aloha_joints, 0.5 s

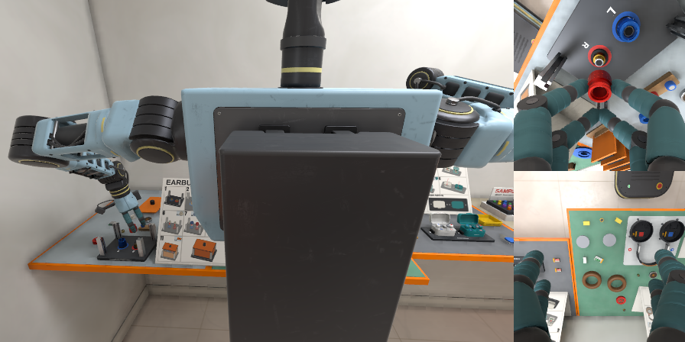R joints 109 94 -90 129 -79 105 127, 332 -359 380, 0 0 -100, 0 100 0, 112, tips 19 -66 131, 19 66 131, -19 66 131, -19 -66 131. L joints 46 83 -78 78 -74 54 26, 397 520 102, 11 -18 -98, 77 63 -3, 19, tips 18 18 131, 19 -18 130, -19 -5 130, -19 5 130. Torso joints 847. Base. Camera -335 54 590, 94 3 -35, 4 -100 0
[0.805, 1.455, -1.357, 1.369, -1.300, 0.940, 0.450, 0.17, 0.018, 0.018, 0.131, 0.019, -0.018, 0.130, -0.019, -0.005, 0.130, -0.019, 0.005, 0.130, 1.897, 1.639, -1.573, 2.253, -1.380, 1.835, 2.209, 1.00, 0.019, -0.066, 0.131, 0.019, 0.066, 0.131, -0.019, 0.066, 0.131, -0.019, -0.066, 0.131, 0.847, 0.000, 0.000, 0.000]

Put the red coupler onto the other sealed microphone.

[0.861, 1.381, -1.506, 1.284, -1.257, 0.851, 0.403, 0.04, 0.018, 0.004, 0.126, 0.019, 0.005, 0.120, -0.019, 0.017, 0.117, -0.019, -0.017, 0.117, 1.897, 1.640, -1.574, 2.253, -1.381, 1.834, 2.209, 1.00, 0.019, -0.066, 0.131, 0.019, 0.066, 0.131, -0.019, 0.066, 0.131, -0.019, -0.066, 0.131, 0.848, 0.000, 0.000, 0.000]
